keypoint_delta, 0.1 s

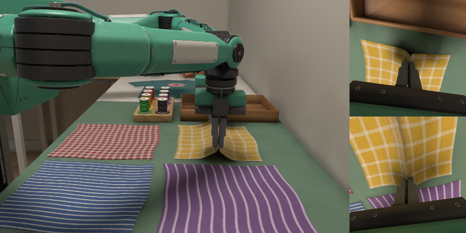R 103 281 712, 0 100 0, 100 0 -7, 3. L 116 281 915, 0 100 0, 100 0 -5, 3. Base. Camera 321, 0 29 96, 100 -1 0

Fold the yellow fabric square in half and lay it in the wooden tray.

R500477501494501500503501499 L501477501504500499495500500 B500500500
